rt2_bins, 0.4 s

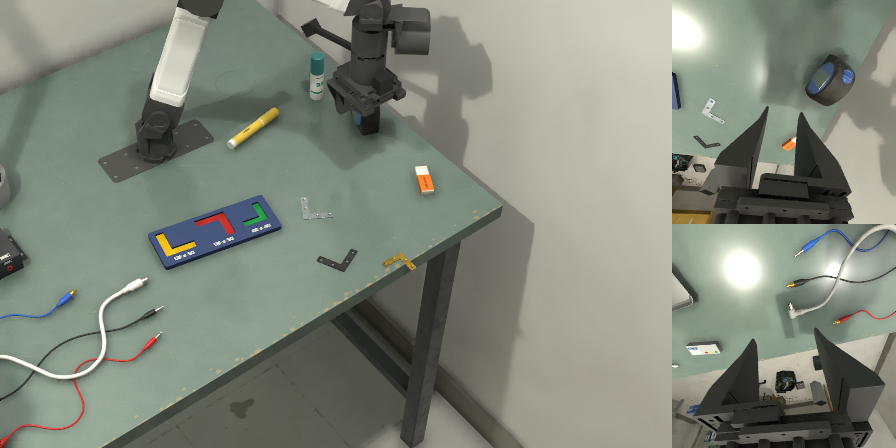R 399 -292 121, 8 4 -100, 0 100 4, 75. L 235 584 103, 1 1 -100, -4 100 1, 39. Camera 1311 -261 1280, -54 41 -73, 58 81 4

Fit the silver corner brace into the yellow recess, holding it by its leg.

0 128 128 128 128 128 128 0 175 76 110 126 127 211 152
